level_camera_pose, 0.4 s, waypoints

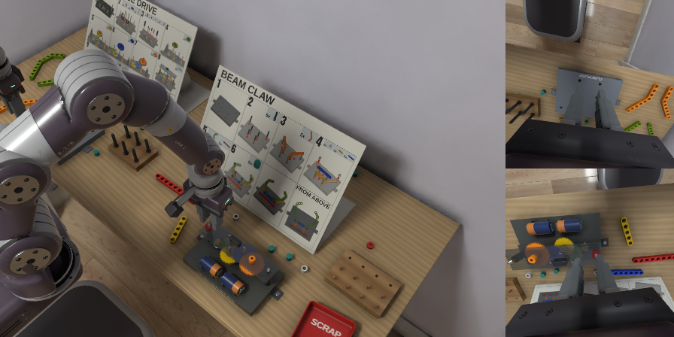R -89 902 587, 0 100 1, -83 0 55, 25. L -603 873 899, 0 100 -1, -77 0 63, 23. Base. Camera 1029, 0 78 63, 100 0 0
R478726397500600501417500555025 L349718475500600499423500563023 B500500500

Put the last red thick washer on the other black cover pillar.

R505724371500600500417500556032 L349718475500600500423500563023
